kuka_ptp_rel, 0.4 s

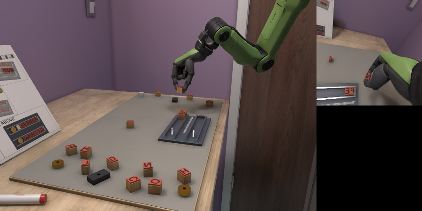R joints -7 29 129 -97 77, 417 -312 118, 20 15 -97, 48 -88 -4, 9, tips 15 30 124, 15 63 125, 7 45 63, -10 43 55. Torso joints 836. Base. Camera 808 504 320, -34 -90 -29, -94 35 0

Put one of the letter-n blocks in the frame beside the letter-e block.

PTP_REL {A1 -0.41, A2 -7.87, A3 -3.58, A4 12.01, A5 -16.33}
GRIP(0.0)
